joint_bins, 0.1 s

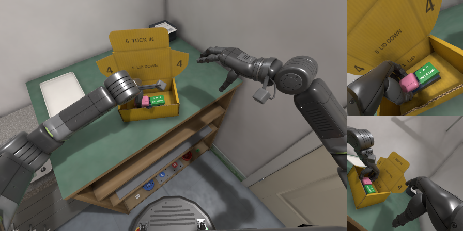R joints 34 48 -22 120 68 -48 -4, 492 -151 1016, 40 41 -82, 57 59 57, 96, tips 15 -12 123, 21 106 124, 4 106 125, -12 107 122, -28 104 102. L joints 51 30 -57 110 21 -91 64, 511 105 878, 6 1 -100, -99 -10 -6, 42, tips 14 -17 124, 21 -73 125, 4 -73 125, -13 -72 122, -27 -69 109. Torso joints 284. Base. Head -2 52. Camera 89 -17 1365, 58 -1 -82, -4 -100 -1

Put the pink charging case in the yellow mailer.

128 128 128 128 128 128 128 255 128 128 128 128 128 128 128 128 128 128 128 128 128 128 128 128 128 128 128 128 128 128 108 128 131 128 128 126 128 128 127 128 128 127 128 128 128 128 128 128 128 128 128 128
